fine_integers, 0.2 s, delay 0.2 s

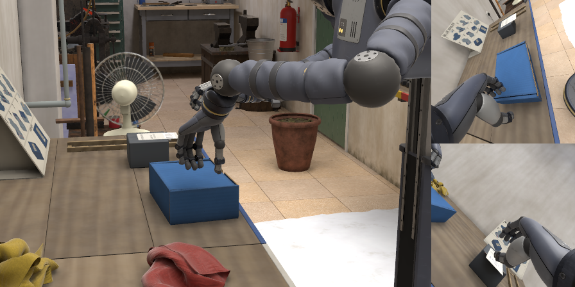R 389 -374 968, 77 9 -62, 58 28 76, 32, tips 15 23 124, 21 70 125, 4 70 125, -13 71 122, -28 73 109. L 485 108 953, -4 5 -100, -43 90 6, 51, tips 15 -14 124, 21 -80 125, 4 -80 126, -13 -80 122, -27 -82 109. Base. Camera 817 1547 1372, -23 -94 -24, -97 24 0
38900,-37377,96850,13810,19265,7706,3204,1525,2329,12434,2069,7025,12523,415,7040,12524,-1265,7143,12160,-2790,7339,10902,48466,10771,95342,6862,-30303,-844,5092,1527,-1389,12445,2055,-8002,12533,444,-7961,12560,-1251,-8036,12163,-2735,-8212,10932,0,0,0

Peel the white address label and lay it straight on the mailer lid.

39071,-41109,92717,15188,16192,8803,3184,1536,2296,12440,2066,7069,12555,418,7034,12527,-1269,7166,12163,-2796,7321,10901,50355,14448,96099,3453,-30342,-1870,5121,1536,-1374,12445,2052,-8021,12534,446,-7934,12538,-1249,-8054,12166,-2734,-8229,10929,-2,-1,0
